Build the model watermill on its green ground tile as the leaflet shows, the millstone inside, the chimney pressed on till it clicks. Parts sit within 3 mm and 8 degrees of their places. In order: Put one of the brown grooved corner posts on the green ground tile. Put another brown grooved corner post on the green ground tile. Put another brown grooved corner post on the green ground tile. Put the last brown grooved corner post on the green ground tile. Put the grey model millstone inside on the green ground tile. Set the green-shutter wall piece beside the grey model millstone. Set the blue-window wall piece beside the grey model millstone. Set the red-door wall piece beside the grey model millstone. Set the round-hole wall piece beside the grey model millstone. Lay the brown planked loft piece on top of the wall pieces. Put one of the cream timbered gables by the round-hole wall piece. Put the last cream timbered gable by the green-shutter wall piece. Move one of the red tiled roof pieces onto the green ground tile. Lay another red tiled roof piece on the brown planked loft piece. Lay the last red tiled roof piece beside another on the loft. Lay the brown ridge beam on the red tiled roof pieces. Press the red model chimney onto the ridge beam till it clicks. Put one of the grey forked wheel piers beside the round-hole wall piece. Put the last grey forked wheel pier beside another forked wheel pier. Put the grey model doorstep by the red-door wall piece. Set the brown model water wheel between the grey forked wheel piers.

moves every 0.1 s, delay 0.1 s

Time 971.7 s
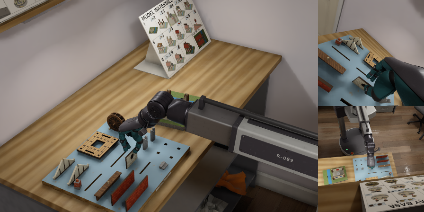C534 R472755565500600499414500551017t515531622i524563623m506564623r491531578l482532570e519708542

R500514502
R500517502
R499515501
R499509500
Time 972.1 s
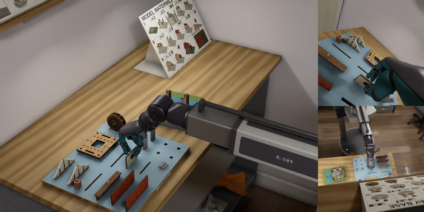C534 R472760565500600499414500551017t515531622i524563623m506564623r491531578l482532570e519711542

hold
hold
Rt500503500m500497500
Rt500506500i500497500m500494500
hold
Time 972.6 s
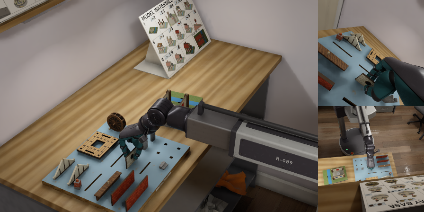C534 R472762565500600499414500551016t515532622i524563623m506563623r491531578l482532570e519713542

Rt500506500i500497500m500494500
Rt500505500i500497500m500494500
Rt500505500i500496499m500494500
Rt500500499i500496499m500499499
